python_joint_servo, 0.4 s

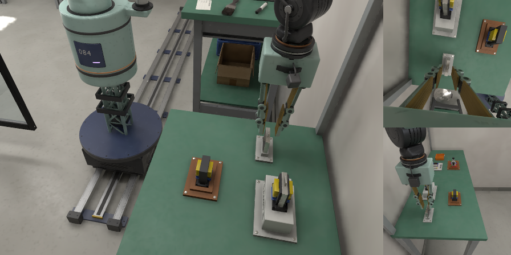R joints -55 51 78 0 50 55, 565 756 103, 0 0 -100, 0 -100 0, 32. Torso joints 155. Camera 1191 649 676, -70 -13 -70, -19 98 1
arm.servo_j([-0.955, 0.892, 1.369, 0.002, 0.879, 0.952])
arm.gripper.move(0.032)
torso.move(0.155)

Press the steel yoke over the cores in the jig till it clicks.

arm.servo_j([-0.955, 0.903, 1.375, 0.002, 0.861, 0.952])
arm.gripper.move(0.029)
